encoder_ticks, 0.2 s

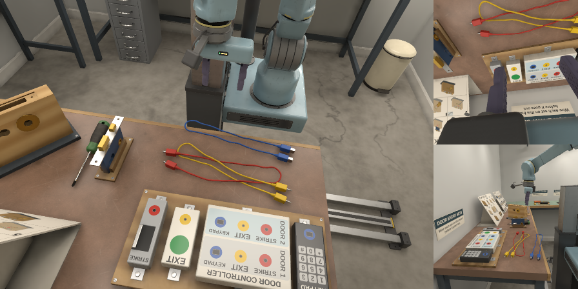R joints 90 4 -31 110 -14 71 125, -129 -345 250, -1 -11 -99, 100 2 -2, 60. Torso joints 501. Base. Camera -69 -793 598, -4 63 -78, 99 14 6
3075,2092,1691,3304,1885,2858,3475,60,501,0,0,2048

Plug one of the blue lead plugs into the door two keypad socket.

3078,2069,1698,3338,1958,2831,3372,20,501,0,0,2048
